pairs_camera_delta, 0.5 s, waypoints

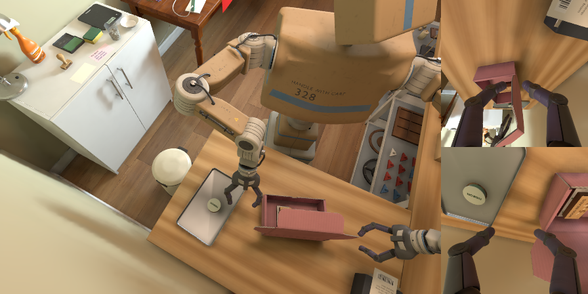R 78 200 827, -5 82 56, 99 10 -6, 70, tips 0 -43 146, 0 43 147. L 459 303 742, -46 32 83, -22 86 -46, 27, tips 0 22 146, 0 -22 146. Base. Camera 1723, -1 -43 -90

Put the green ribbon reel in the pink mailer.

R: position x=-98 y=+9 z=+37 rotation rx=+0.2 ry=+2.5 rz=+4.7 grip=+1 thumb thumb_x=+0 thumb_y=+0 thumb_z=+0 index index_x=+0 index_y=+0 index_z=+0 | L: position x=+0 y=+0 z=+0 rotation rx=-0.1 ry=+0.0 rz=+0.0 grip=+1 thumb thumb_x=+0 thumb_y=+0 thumb_z=+0 index index_x=+0 index_y=+0 index_z=+0 | base forward=+0 left=+0 turn_left=+0.0
